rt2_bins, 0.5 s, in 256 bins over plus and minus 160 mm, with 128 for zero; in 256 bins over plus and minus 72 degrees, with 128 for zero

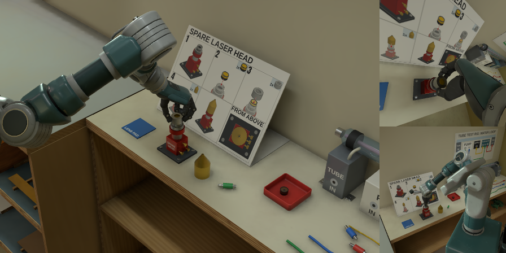R 513 -405 132, 0 0 -100, 46 -89 0, 30, tips 13 24 124, 25 69 126, 5 68 125, -10 42 56, -22 42 51. Base. Camera -966 -790 1222, 78 18 -59, 24 -97 1

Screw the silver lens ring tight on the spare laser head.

0 127 127 128 128 128 191 135 128 122 128 128 135 128 129 138 128 127 127 131 128 127 131 128 128 128
